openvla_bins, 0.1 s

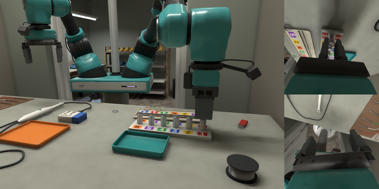R -356 -128 716, 2 97 25, -98 6 -17, 94. L 146 41 466, 2 97 25, -30 24 -92, 19. Camera 217, -2 -97 -25

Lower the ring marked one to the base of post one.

128 128 128 128 128 128 255 128 129 128 128 128 128 34
